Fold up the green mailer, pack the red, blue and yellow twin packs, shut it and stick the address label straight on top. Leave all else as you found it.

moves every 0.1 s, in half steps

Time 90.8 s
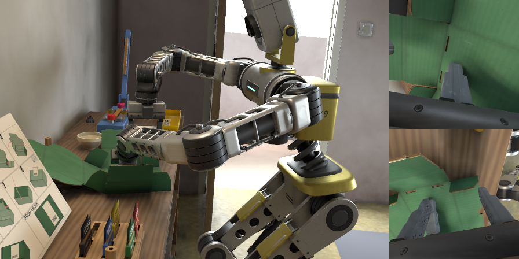C514 R468602588500600496597501524073e480543661 L452618575481567572516574435000e509568482

R514574505
R500546500
hold
hold
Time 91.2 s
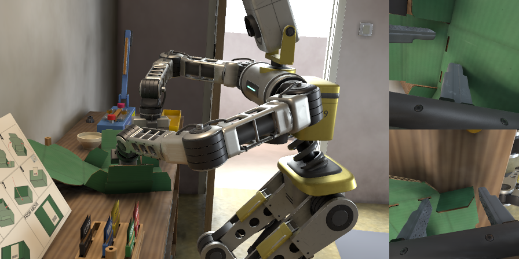C514 R470612588501600496597500524073e480547661 L452618575481567572516574435000e509568482

R497502500
R496502499 L508552493
R486502499 L510554493
R475500497 L512554494
R474498495 L512556494
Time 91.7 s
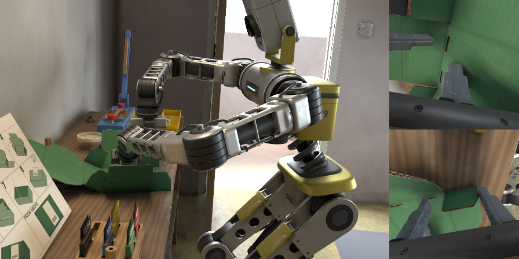C514 R468611588502600496597499525074e480547661 L452618575480567572515574435000e509568482

R472492494
R466484492497500510500
R457480491495502521500
R454478488493502527500
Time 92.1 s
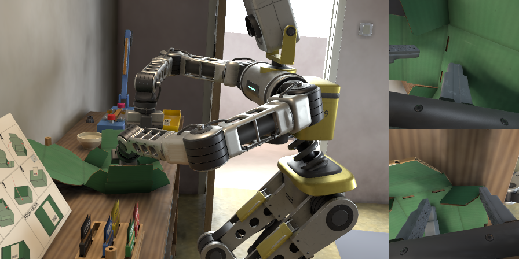C514 R464606587496600495597505525075e480545660 L452618575480567572515574435000e509568482

R454482488491502533500
R456488490491502536500
R456494490491502536500
R457500488492500534500
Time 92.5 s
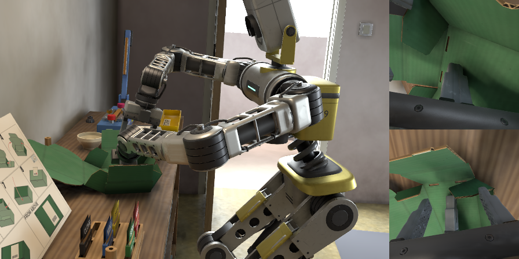C514 R458602585476597490594526524073e481542661 L452618575480567572515575435000e509568482

R457508488492500531500
R452516487492502524500
R452524487495502516500 L512552494
R467526491 L511530496
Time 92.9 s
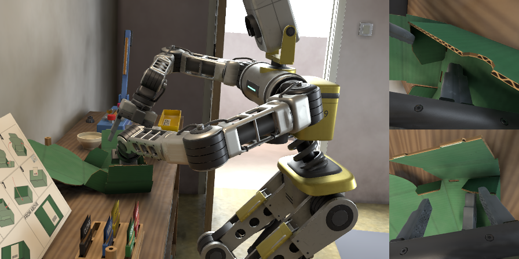C514 R450601583461591487588541523073e480543661 L452618575480567571515574435000e509568482

R482524494498500506500 L507506498
L503480500
L502462501
L494464501
